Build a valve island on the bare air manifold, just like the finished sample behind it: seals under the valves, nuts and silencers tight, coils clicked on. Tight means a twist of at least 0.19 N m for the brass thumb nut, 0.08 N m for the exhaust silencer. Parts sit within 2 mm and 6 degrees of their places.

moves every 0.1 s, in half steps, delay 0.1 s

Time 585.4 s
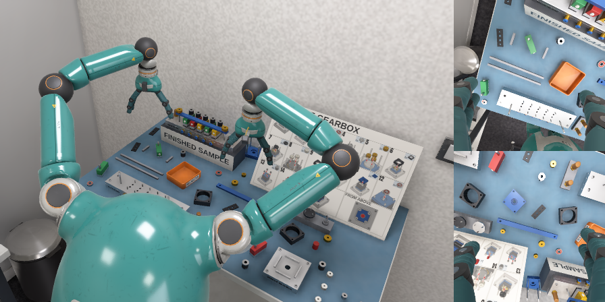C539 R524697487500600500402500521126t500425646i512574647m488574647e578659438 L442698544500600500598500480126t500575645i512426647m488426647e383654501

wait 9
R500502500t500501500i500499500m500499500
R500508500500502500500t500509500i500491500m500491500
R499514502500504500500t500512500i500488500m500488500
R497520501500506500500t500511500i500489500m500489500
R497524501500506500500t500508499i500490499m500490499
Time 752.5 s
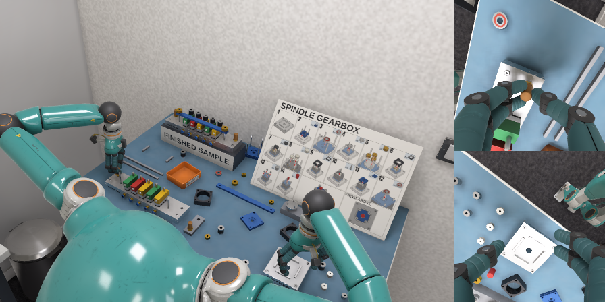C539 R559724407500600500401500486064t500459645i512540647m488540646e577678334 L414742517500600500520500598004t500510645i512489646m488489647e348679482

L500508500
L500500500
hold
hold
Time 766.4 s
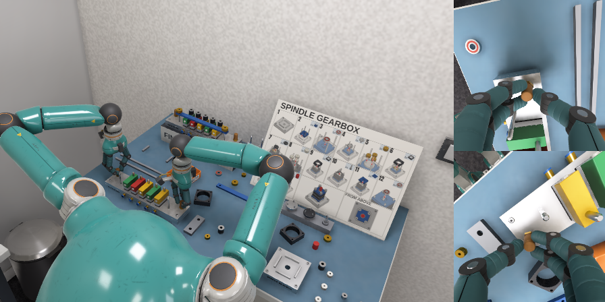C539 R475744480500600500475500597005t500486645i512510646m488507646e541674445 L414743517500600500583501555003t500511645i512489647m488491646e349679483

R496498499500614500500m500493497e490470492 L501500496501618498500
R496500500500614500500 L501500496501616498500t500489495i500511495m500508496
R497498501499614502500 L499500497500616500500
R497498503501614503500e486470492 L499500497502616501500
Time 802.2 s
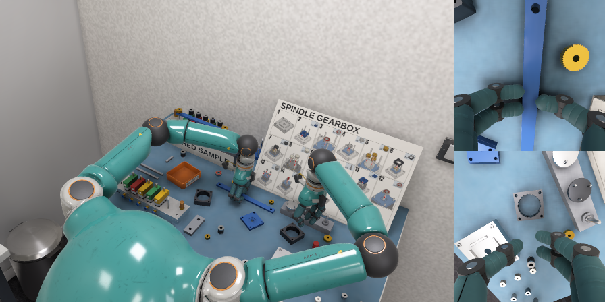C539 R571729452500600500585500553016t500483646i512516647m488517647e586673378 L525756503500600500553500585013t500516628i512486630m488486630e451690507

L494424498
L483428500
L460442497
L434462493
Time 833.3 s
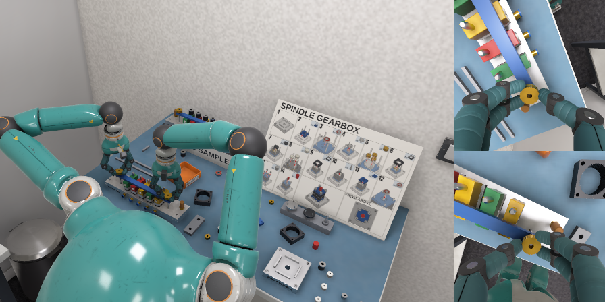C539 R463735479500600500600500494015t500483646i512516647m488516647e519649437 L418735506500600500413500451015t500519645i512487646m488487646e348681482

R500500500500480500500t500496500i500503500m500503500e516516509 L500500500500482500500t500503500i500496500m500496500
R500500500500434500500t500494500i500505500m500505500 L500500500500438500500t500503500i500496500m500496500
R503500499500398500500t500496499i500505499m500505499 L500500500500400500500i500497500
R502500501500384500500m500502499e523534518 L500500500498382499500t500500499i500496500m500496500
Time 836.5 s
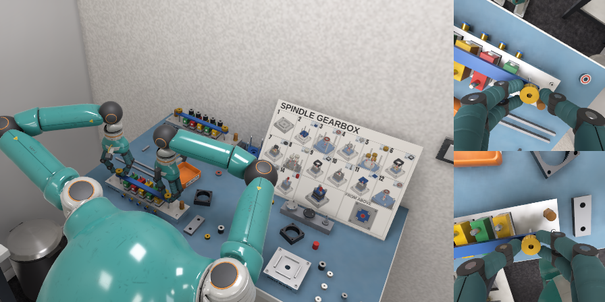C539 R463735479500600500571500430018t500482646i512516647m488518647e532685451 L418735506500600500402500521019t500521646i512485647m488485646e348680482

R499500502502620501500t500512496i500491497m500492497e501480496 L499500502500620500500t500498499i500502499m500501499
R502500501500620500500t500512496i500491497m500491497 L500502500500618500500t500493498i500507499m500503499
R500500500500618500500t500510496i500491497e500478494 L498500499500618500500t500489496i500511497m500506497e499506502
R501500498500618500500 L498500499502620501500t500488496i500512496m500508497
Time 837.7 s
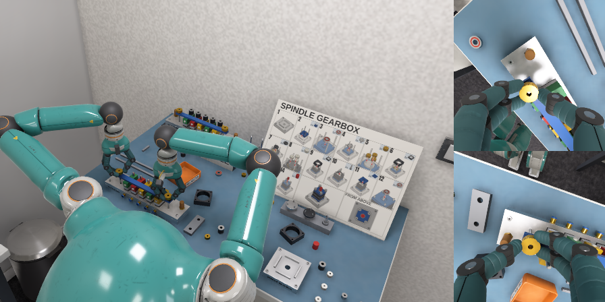C539 R464735479500600500404500529014t500483645i512514646m488515646e532672447 L418735506500600500596500527014t500518645i512485647m488488646e348680482

R498500499502620501500 L501500503500618500500
R498498499500618500500e489470489 L503500503501618498500e499506502
R498498499499620502500 L503498503501620498500
R497500501499620502500e486466486 L504498501501620498500
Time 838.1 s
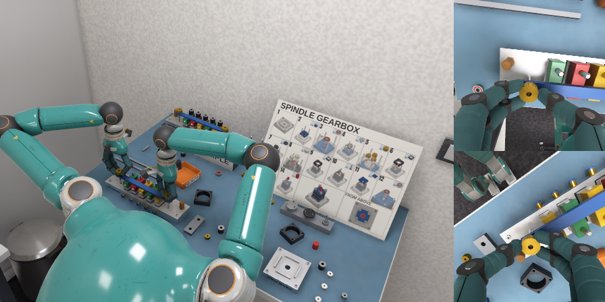C539 R463735479500600500461500592014t500483645i512514646m488515646e530665445 L418735506499600499582500443014t500518645i512485647m488488646e348680482

R497498501500620500500 L504500501501620498500
R497498501500618500500 L504500501501620498500
R498498499502618501500e481466484 L504498500501620498500
R497498501502620501500 L504498500501620498500
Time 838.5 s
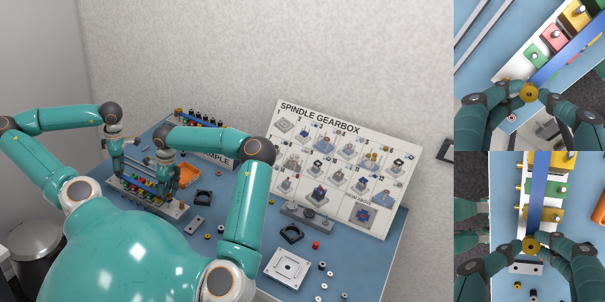C539 R463735479500600500556500583014t500484645i512514646m488516646e525657441 L418735506499600500497500400014t500518645i512485647m488488646e348681482

R497498501500620500500e473464481 L503500499501620498500
R497498501499620502500 L503500499501620498500
R498498499502602501500 L503498497500602500500
R498498499502554501500 L503498497500556500500
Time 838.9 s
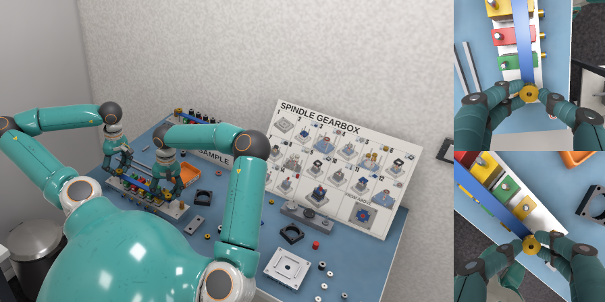C539 R463735479500600500598500519014t500484645i512515646m488516646e521651439 L418735507500600500428500431014t500519645i512486647m488488646e347681482

R498498499500516500500
hold
hold
Rt500506498i500494498m500495498 Lt500493498i500507498m500504499
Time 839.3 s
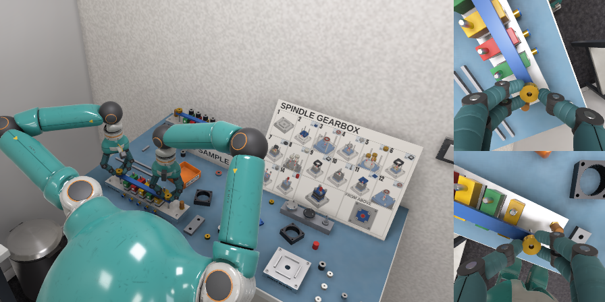C539 R463735479500600500600500494015t500484645i512515647m488517647e519649438 L418735507500600500413500451016t500519646i512485647m488488647e348680482

R501498498t500501500i500499500m500499500 Lt500499500i500501500m500501500
Rt500499500i500501500m500501500 L503500497t500501500i500499500m500499500
Rt500498500i500502500m500502500 Lt500502500i500498500m500498500
R501500498500480500500t500497500i500503500m500504500e515516510 L503500497500482500500t500503500i500496500m500496500
R501500498500436500500t500496500i500504500m500504500 L503500497498436499500t500504500i500493500m500492500e500508504
R503500499500398500500 L503500499498398499500m500491500
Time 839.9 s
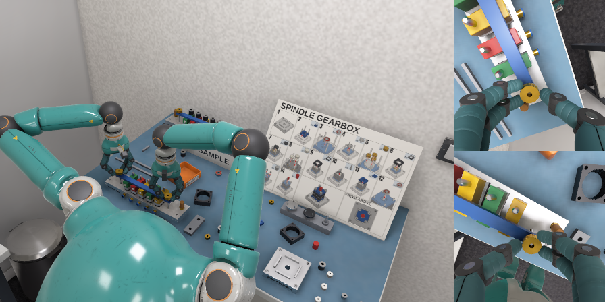C539 R463735479500600500600500507021t500481645i512518647m488520647e521651438 L418735506500600500419500441021t500522646i512482647m488485647e348680482

R502500501500384500500i500503500 L500498500500384500500t500500499m500492500
R502500501498380499500t500499500e521534517 L498500499499380502500t500499500i500499500m500497500
R501502498499380497500t500499500 L500500500498380499500t500499500
R501502498501380498500t500499500 L500500500498380499500
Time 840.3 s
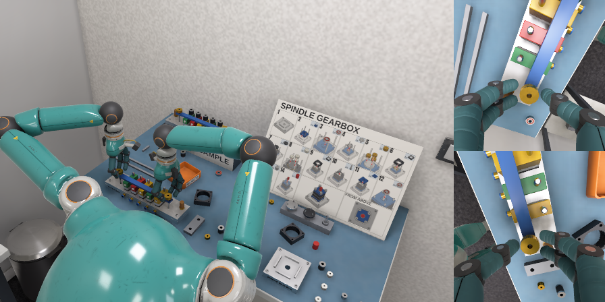C539 R463735479500600500560500580026t500478645i512521647m488522647e526659442 L418735506500600500491500400029t500523645i512478647m488477647e348681482

R500502500500382500500t500499500e514534514 L498500499500380500500
R502500501500382500500 L500500500499380502500
R502500501500380500500e511528511 L500500500500380500500
R502500501498382499500 L500500500500382500500
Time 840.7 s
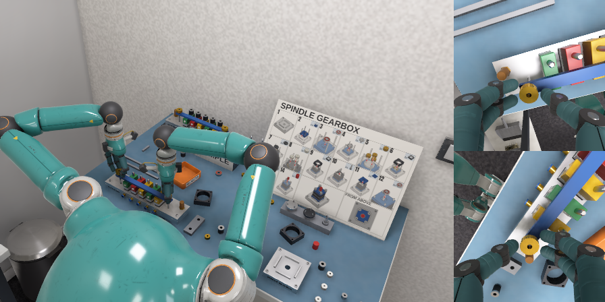C539 R463735479500600500476500597027t500477645i512522647m488522647e530666445 L418735506500600500572500431028t500523646i512478647m488478647e348681482

R500500500498382499500e505524509 L500500500500382500500
R500500500500380500500 L500500500498382499500
R500500500500382500500 L500500500498382499500
R500500500501382498500e503524508 L500500500497380501500
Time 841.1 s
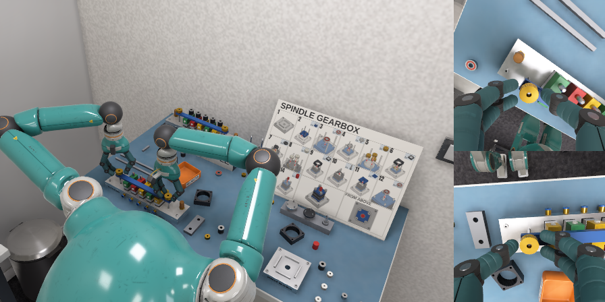C539 R463735479500600500410500543027t500477645i512522647m488522647e531672447 L418735506500600500599500511028t500523646i512478647m488478647e348680482

R502500501501382498500 L500500500499380502500
R500500500500380500500e501520507 L500500500500382500500e499504502
R500502500498380499500e500514504 L502500501500382500500
R499500502501380498500e499510504 L502500501500380500500
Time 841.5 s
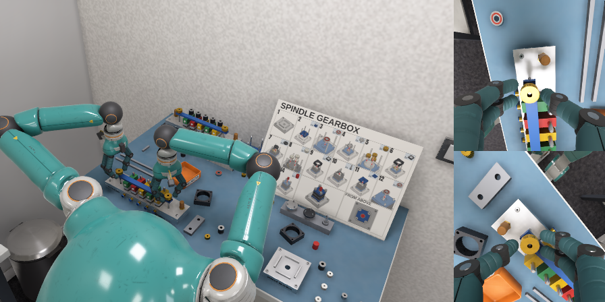C539 R463735479500600500415500448027t500477645i512522647m488522647e532677449 L418735506500600500545500589028t500523646i512478647m488478647e348680482

R499502502500380500500e499510504 L498502499497380501500
R500500500500380500500 L500500500498380499500
R500500500500382500500 L500500500500380500500
R500500500499384497500 L500500500499382502500
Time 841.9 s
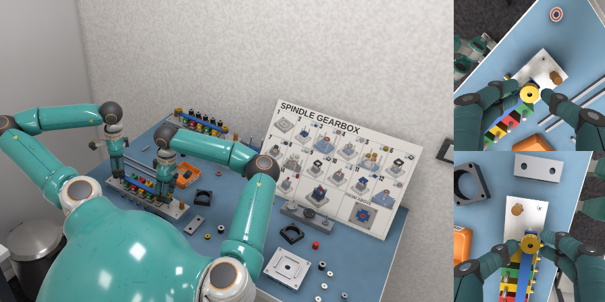C539 R463735479500600500476500403027t500477645i512522647m488522647e533680450 L418735506500600500469500595028t500523646i512478647m488478647e348680482

R499500502501380498500e496514505 L500498500498382499500
R498500499500382500500t500505500i500494499m500494499 L500500500498382499500t500495500i500506499m500505500
R498500499500382500500 L500500500500380500500
R498500499500398500500i500494500m500495500e499512504 L500500500499398502500t500495500i500506500m500505500e501504503
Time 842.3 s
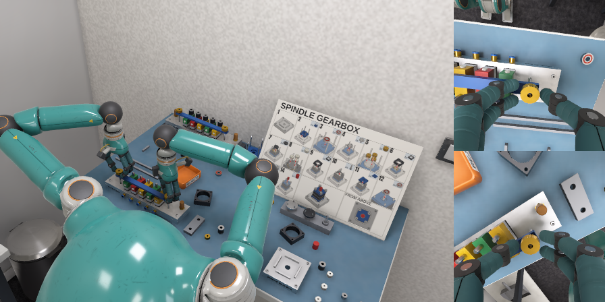C539 R463735479500600500559500419023t500480645i512519647m488519647e532684451 L418735506500600500407500536024t500521646i512480647m488480647e348680482

R499500502500444500500t500505500i500495500m500496500 L500500500500444500500t500500499i500505500m500505500
R499500502500502500500t500505500i500501500m500501500 L500500500500502500500t500501500i500505500m500505500
R499500502500562500500t500503499i500497499m500498499 L500500500500562500500i500506500m500505500
R502500501500602500500t500506497i500494497m500494497e501484496 L499500502500602500500i500506500m500502500
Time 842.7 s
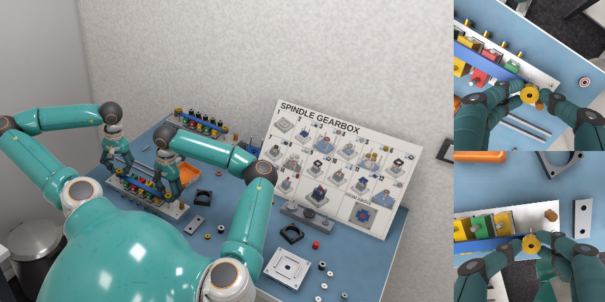C539 R463735479500600500577500437017t500483646i512517647m488518647e532686451 L418735506500600500401500512018t500521646i512486647m488485647e348680482

R502500501500616500500i500492497m500492497 L499500502500618500500t500496499i500503499m500502499
R502500501500620500500t500508497m500492498 L497500501500620500500t500491497i500506497m500505498
R502498501500620500500t500509496i500493498e502482494 L499500502500618500500t500487495i500510495m500508497
R502498501502620501500t500510496i500492498m500492498 L500500500503618499500
